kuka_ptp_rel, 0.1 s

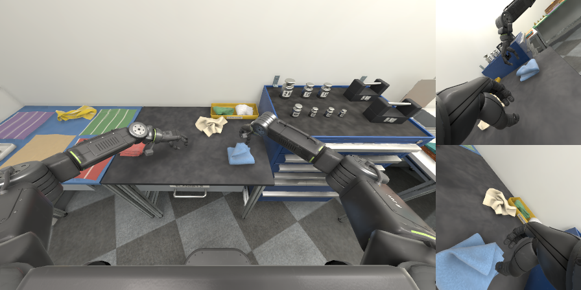R joints 56 33 -66 81 47 -57 29, 620 -135 902, -4 0 -100, 95 32 -4, 35, tips 13 15 105, 20 63 106, 6 63 105, -8 33 56, -18 33 50. L joints 61 50 -80 81 124 -36 -66, 568 171 913, 13 -28 -95, -40 87 -31, 22, tips 13 -22 104, 20 -57 105, 5 -57 105, -8 -34 55, -18 -33 50. Torso joints 781. Base. Head 0 50. Camera 132 1 1447, 64 0 -77, 0 -100 0

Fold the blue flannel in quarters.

R: PTP_REL {A1 -0.87, A2 1.19, A3 0.05, A4 0.97, A5 0.83, A6 2.77, A7 -2.64}
R: GRIP(35.5)
L: GRIP(21.9)
